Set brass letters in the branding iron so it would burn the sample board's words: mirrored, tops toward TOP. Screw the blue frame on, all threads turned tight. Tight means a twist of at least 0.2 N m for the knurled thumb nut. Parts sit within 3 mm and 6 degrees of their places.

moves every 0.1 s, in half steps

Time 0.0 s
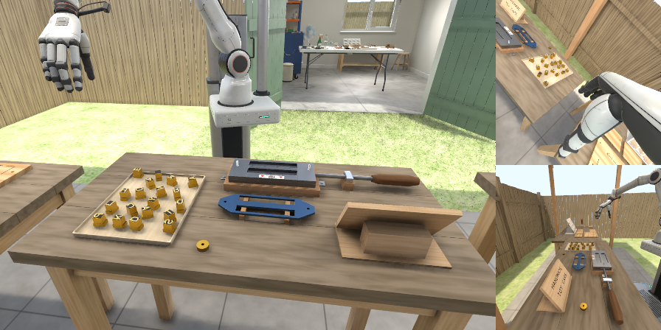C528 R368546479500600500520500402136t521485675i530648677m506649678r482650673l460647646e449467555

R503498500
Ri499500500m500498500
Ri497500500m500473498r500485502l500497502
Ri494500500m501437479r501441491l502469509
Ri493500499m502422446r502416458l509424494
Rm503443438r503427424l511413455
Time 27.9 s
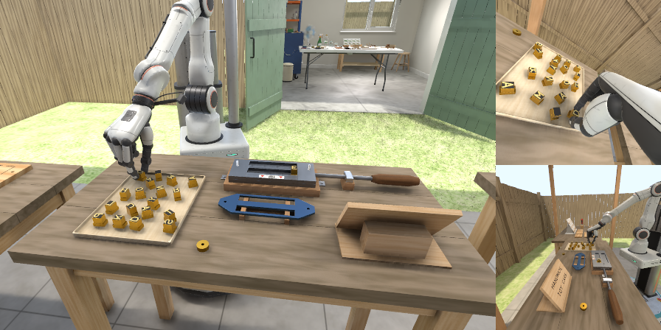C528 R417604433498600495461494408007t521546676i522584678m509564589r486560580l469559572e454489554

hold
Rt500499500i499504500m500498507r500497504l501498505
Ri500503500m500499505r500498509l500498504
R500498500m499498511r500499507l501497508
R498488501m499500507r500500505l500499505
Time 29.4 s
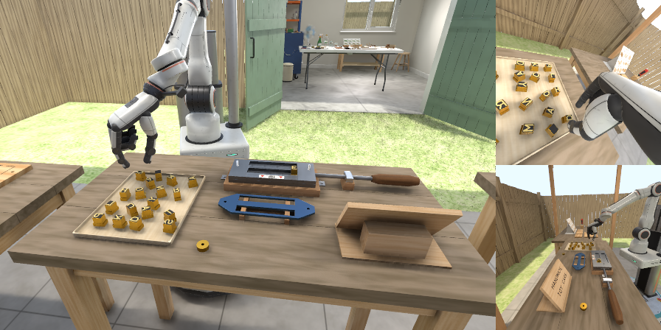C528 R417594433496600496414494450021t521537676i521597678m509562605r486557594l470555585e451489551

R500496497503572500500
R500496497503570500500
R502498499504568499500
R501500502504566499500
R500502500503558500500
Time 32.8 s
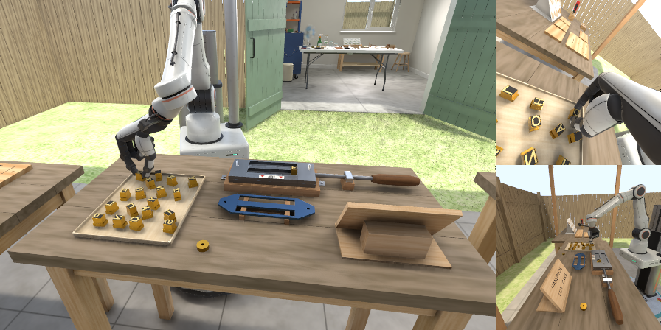C528 R418604433494600502407494537005t522547676i522585677m509562601r486557590l470556581e451493516

R500484500m500500496r500500496l501501496
R501470502m500500496r500501496
R504448502500496500500m500500496r500501496l500501497
R516432500499492498500m500500496r500501496l500501497
R550440497500476497500m500500496r500501496l500501497
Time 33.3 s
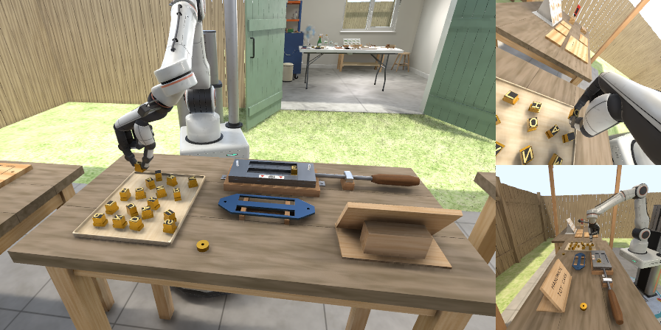C528 R420594433494600502406494534005t521547676i522585677m509562595r486558584l470558576e452492521

R587460495500458497500m500500496r499501496l500501497
R611476493500448497500
R616484492500444497500m500501497r499502498l500501498
R619488492499442496500
R620486491500442494500
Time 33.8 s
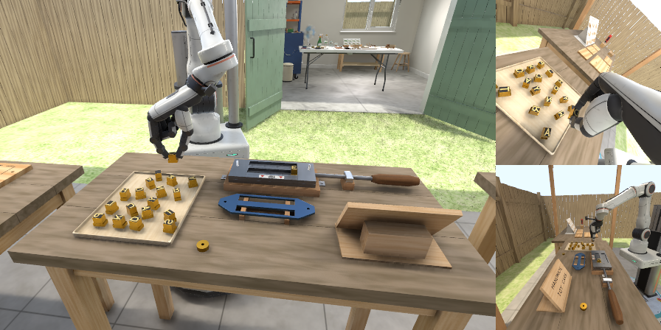C528 R448587431496600500401496488006t521547676i522585677m510563590r486560580l469559572e454489533

R619486492502442493500
R620488491502442493500
R620492491502442493500
R619496489502442493500
R622496489502440493500
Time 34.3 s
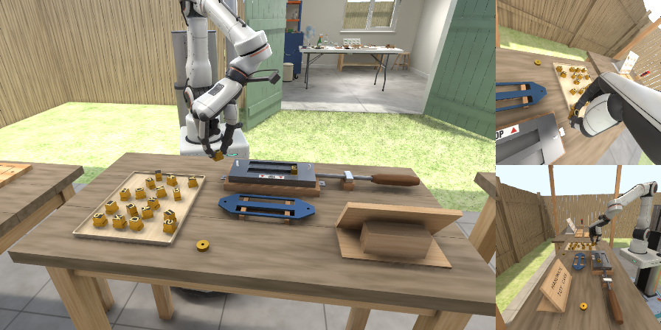C528 R481585428498600501421499438006t521547676i522585677m510563589r486560580l469559572e455489537

R619498489502442493500
R619500489502442493500
R619500489502442493500
R612498490502446493500
R602502491502450493500
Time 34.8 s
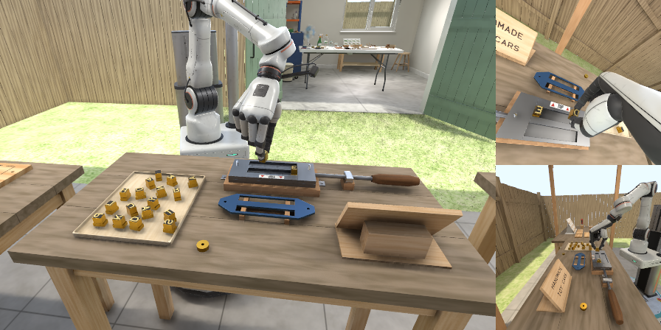C528 R513585426499600504464503407006t521547676i522585677m510563589r486560580l469559572e459490533

R583506493500460494500
R560510494500470494500
R531514497499484496500
R509516498500494497500
hold
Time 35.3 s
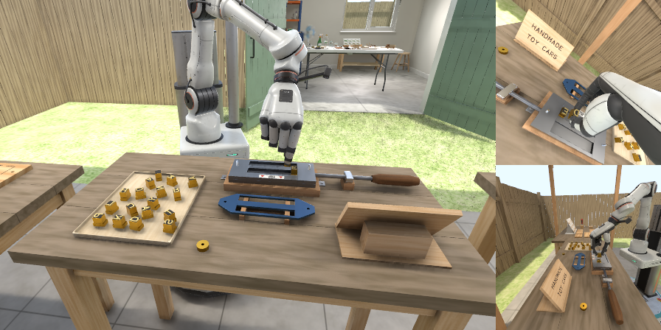C528 R527588424499600505487505401006t521547676i522585677m510563589r486560580l469559572e463491530

R497502500
hold
hold
R497498500499500498500
hold
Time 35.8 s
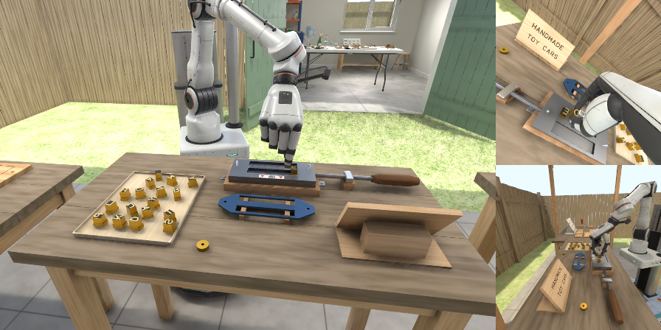C528 R527589424500600505487505401006t521547676i522585677m510563589r486560580l469559572e462491530

hold
hold
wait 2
R498514501500504500500
R498528504500508500500
R498526504500506500500
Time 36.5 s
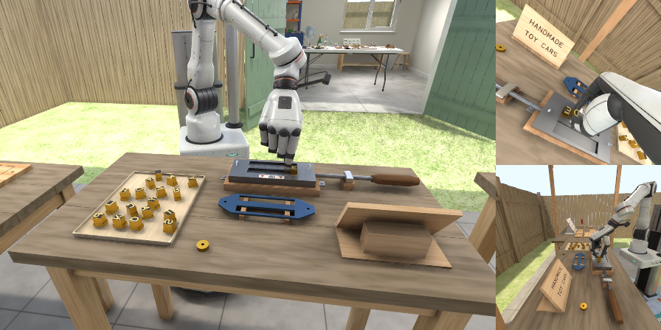C528 R527593425500600505483505402006t521547676i522585677m510563589r486560580l469559572e463491529

R498510501
R497500497
R498500494
R499502498494502500500
R498502504488502502500
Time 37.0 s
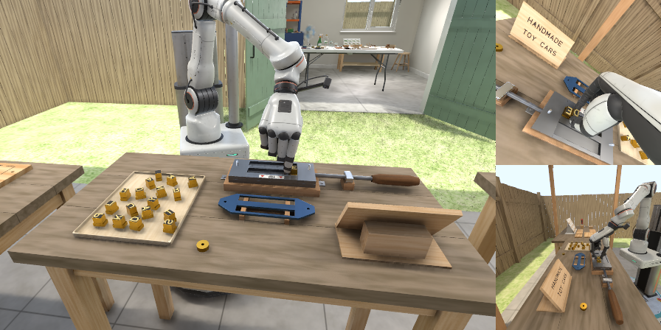C528 R527594424500600503482502402006t521547676i522585677m510563589r486560580l469559572e464491528

R501504507486500502500
R502506509486498502500
hold
hold
hold
Rt500508498i501493498r500501499
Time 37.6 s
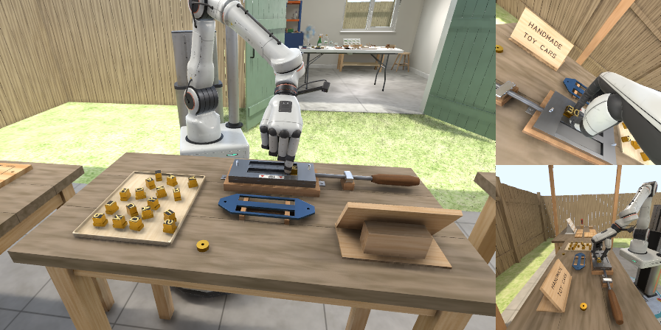C528 R528595424499600495483495402006t521547676i522585677m510563589r486560580l469559572e464491530

Rt500503499i500498499r500501500
R498496501t500499500i500501500r500499500
R498486501t500498500i500501500r500499500
R494472500500498500500t501500500
R472462492500486500500t500499500
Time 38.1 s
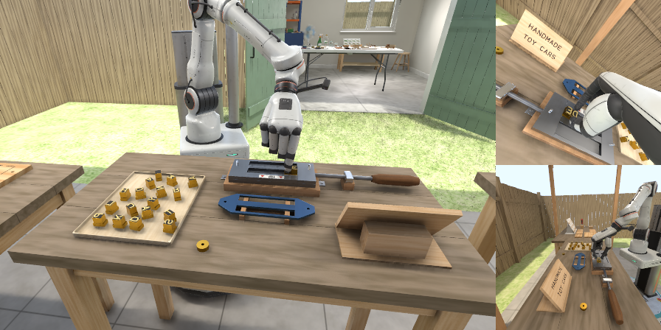C528 R528593424499600495483495402008t521546676i522586677m510563589r486559580l469559572e463490531

R449462483500472500500t500494500i499506500m500499506r500499503l501498505
R439476480500466500500t500491501i499509501r500498509l500498504
R442490481499466498500i499509501m499499511r500498507l501497508
R444498479499466498500l500499505
R444498479499468498500t500498500i500502500m499501506r500500503
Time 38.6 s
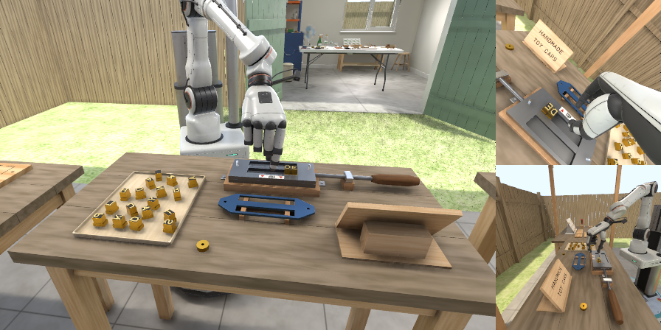C528 R514588419500600495513495401020t521537677i521596678m509562600r486557587l469556579e454489538

R448498481500472500500m500500503r500500503l501500502
R454498486500476500500m500500503l501500502
R457500486500476500500m500500503r500500503l501500502
R459498485500476500500m500500503r500500503l500500503
R459498485500476500500r500500503
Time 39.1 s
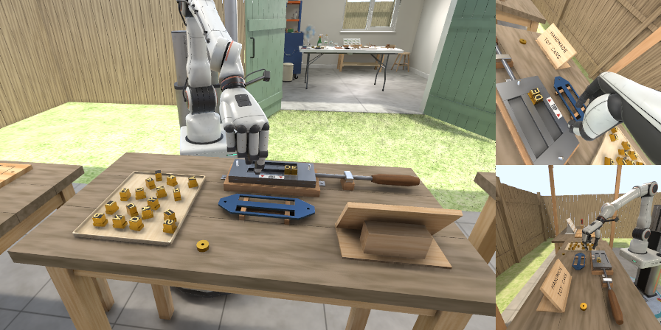C528 R502588414501600495537495407022t521537676i522597678m509562604r486557592l470556583e452489538

R456500485499474498500r500500502
R453500485499472498500l501499501
R455498483500472500500
R455498483500472500500
R453500482500472500500
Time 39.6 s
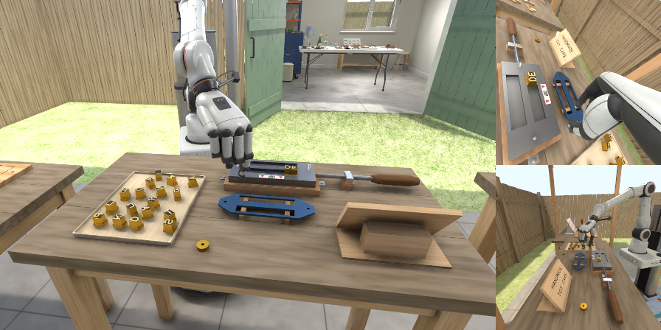C528 R490588410503600496559495419021t521537676i522597678m509562605r486557594l470555585e452489533

R444498479500466500500
R433498476500460500500
R422500472500454500500
R411502465500448500500
R400502461503440500500
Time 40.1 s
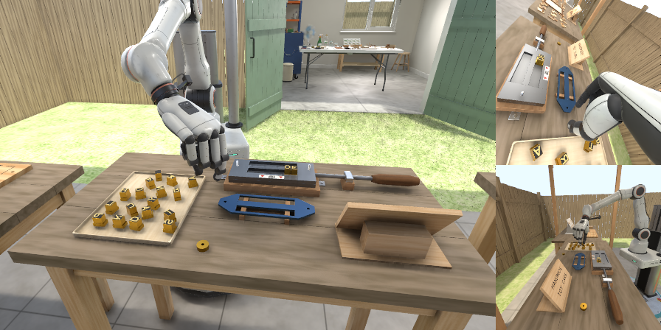C528 R471587402505600496586494449021t521537676i522597678m509562605r486557594l470555585e447493515

R397502461503438500500
R398502463503440500500
R408504468503446503500
R416508468503450503500
R427512472504456502500
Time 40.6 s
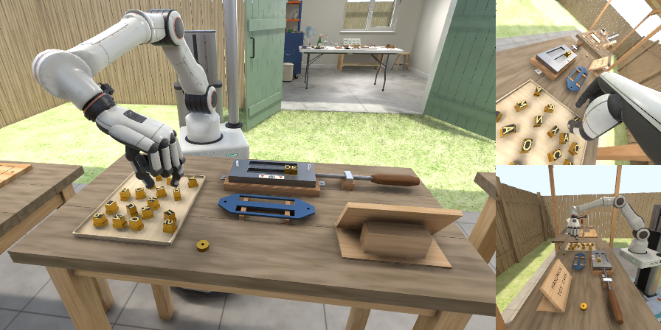C528 R445588392507600499600493500021t521536676i522597678m509562605r486557594l470555585e435511487

R444522479503466503500
R466532487503478503500
R486530496
R496524501
hold
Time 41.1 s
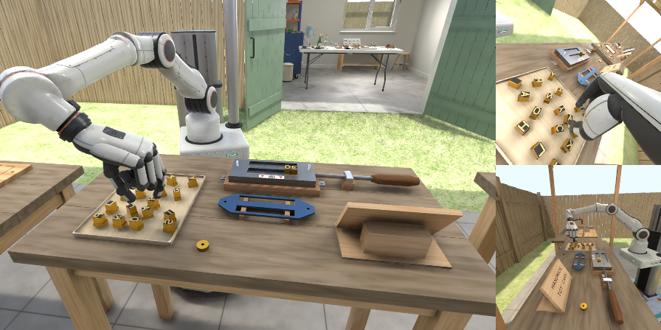C528 R437595389506600501598493518021t521536676i522597678m509562605r486557594l470555585e430523476

hold
hold
hold
hold
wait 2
R499510498t500504500i500495500
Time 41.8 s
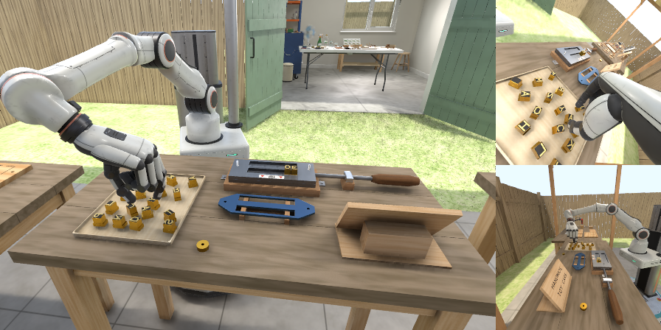C528 R437595389506600501598494518021t521536676i522597678m509562605r486557594l470555585e431523476

R497522497500498500500t500503499i500496499r500500499l500500499
R497530497t500501500i500498500r499500500l500501500
R499528498t500501500i500498500
R500526500498500501500t500505499i500494499m500500498r500500499l500500499
R500518503t500503500i500496500m500500501r500500501l501500500
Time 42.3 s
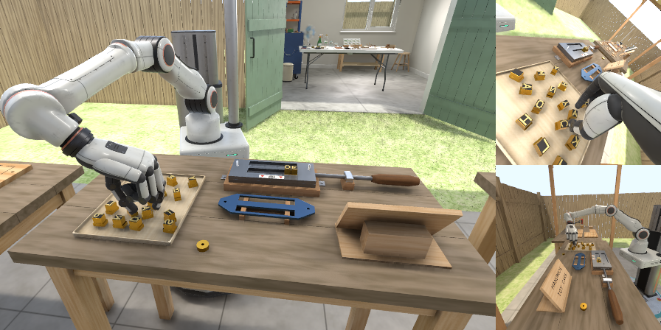C528 R436603388505600502598494519015t521540676i522592678m509562605r485557593l470556585e430526474

R500508503t500503500i500496500
Rt500501501i500498501r500500501l500500501
Rt500502501i500496500
Rt500503501i499500500
Rt500504500i500501500
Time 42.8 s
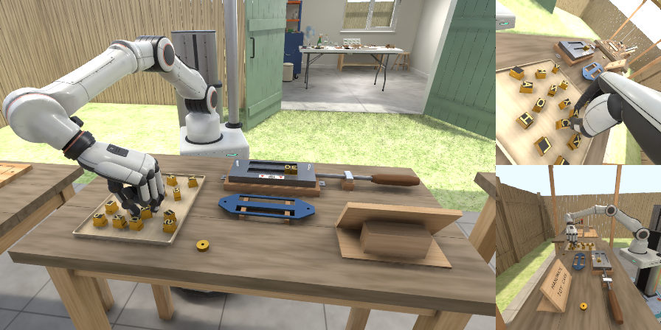C528 R436604388505600501598495519009t521544677i522587678m509562606r486557594l469556585e430526474

Rt500505500
Rt500506500i500501500
hold
Rt500503499i500495499m500500499r500500499l501500499
Rt500506497i501490497m500500496r500501496l501500497
